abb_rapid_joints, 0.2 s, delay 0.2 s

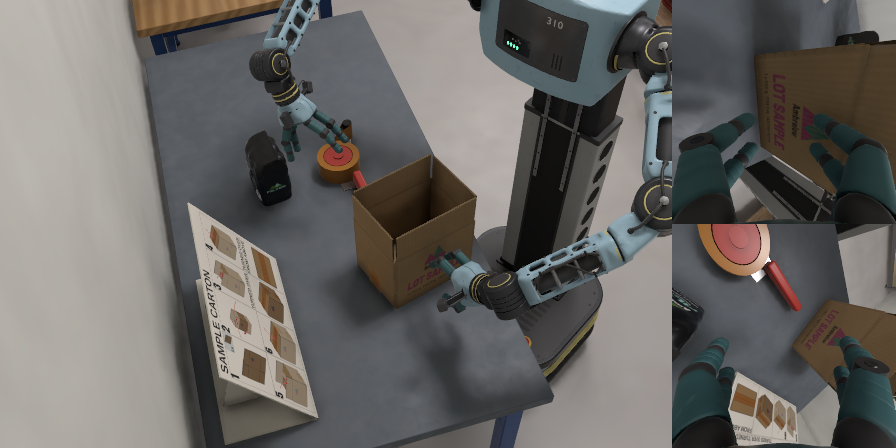R joints 94 72 -113 91 -62 70 75, 448 -327 996, -9 43 -90, -41 81 43, 112, tips 18 -66 131, 19 66 131, -19 66 131, -19 -66 131. L joints 55 36 -79 66 122 -65 84, 481 86 907, -20 -74 -64, -17 -62 76, 60, tips 18 38 131, 19 -38 131, -19 -38 131, -19 37 131. Torso joints 808. Base. Camera 1220 618 2192, -41 -49 -77, -70 71 -7
T_ROB_R: MoveAbsJ [94.1,71.5,-112.6,91.0,-61.5,69.7,74.5], vmax, fine, tool0;
T_ROB_R: g_MoveTo 111.7;
T_ROB_R: Set_thumb [18.2,-65.6,130.9];
T_ROB_R: Set_index [18.6,66.2,131.1];
T_ROB_R: Set_middle [-18.6,65.5,131.3];
T_ROB_R: Set_ring [-18.6,-66.0,131.2];
T_ROB_L: MoveAbsJ [55.3,36.0,-79.2,66.4,122.1,-64.6,84.2], vmax, fine, tool0;
T_ROB_L: g_MoveTo 59.8;
T_ROB_L: Set_thumb [18.5,38.1,130.5];
T_ROB_L: Set_index [18.6,-37.9,130.6];
T_ROB_L: Set_middle [-18.6,-38.0,130.8];
T_ROB_L: Set_ring [-18.6,37.5,131.1];
Set_torso [807.8];
Set_base [0.0,0.0,0.0];

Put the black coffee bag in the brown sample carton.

T_ROB_R: MoveAbsJ [99.8,65.6,-114.1,79.6,-80.6,81.6,47.9], vmax, fine, tool0;
T_ROB_R: Set_middle [-18.6,66.4,131.8];
T_ROB_L: MoveAbsJ [55.2,35.9,-79.2,66.3,122.1,-64.6,84.0], vmax, fine, tool0;
T_ROB_L: g_MoveTo 60.0;
T_ROB_L: Set_thumb [18.5,38.3,131.0];
T_ROB_L: Set_index [18.6,-38.3,130.6];
T_ROB_L: Set_middle [-18.6,-38.4,130.8];
T_ROB_L: Set_ring [-18.6,37.8,131.2];
Set_torso [809.3];
Set_base [0.1,0.1,0.0];
